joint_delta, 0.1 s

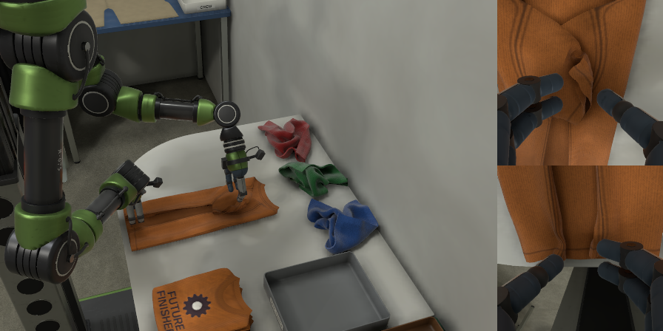R joints -57 -32 110 39 -41 125, 170 16 72, 0 15 -99, 0 -99 -15, 30, tips 0 -24 146, 12 23 146, -12 23 147. L joints -21 4 82 39 -73 105, 465 5 75, 1 -1 -100, 3 -100 1, 30, tips 0 24 146, 12 -23 147, -12 -23 147. Torso joints 765. Base. Camera 147 -1087 1152, 23 72 -65, 95 -30 0

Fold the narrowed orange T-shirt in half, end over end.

R526475517496480481499t500500500i500500500m500500500 L531439576502468485501t500500500i500500500m500500500 B500500500
